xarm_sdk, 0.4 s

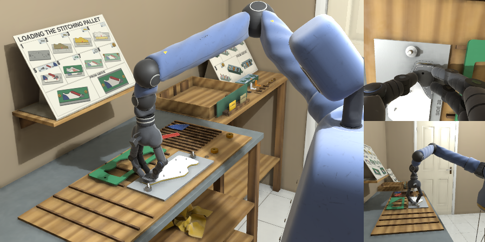R 725 -176 60, -1 0 -100, 100 -1 -1, 24, tips 0 -24 177, 15 23 178, -15 22 178. Base. Camera -132 906 826, 51 -77 -39, -84 -54 -3
arm.set_servo_cartesian([724.9, -176.2, 59.6, -179.7, 0.0, 89.3])
arm.set_gripper_position(132)
arm.move_thumb(0.0, -23.8, 176.8)
arm.move_index(15.2, 22.5, 178.1)
arm.move_middle(-15.2, 22.0, 178.4)
base.move(0.0, 0.0, 0.0)

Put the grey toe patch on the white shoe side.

arm.set_servo_cartesian([724.3, -175.6, 50.7, -180.0, -0.2, 89.5])
arm.set_gripper_position(48)
arm.move_thumb(0.0, -13.0, 173.0)
arm.move_index(15.2, 14.5, 175.4)
arm.move_middle(-15.2, 14.0, 175.6)
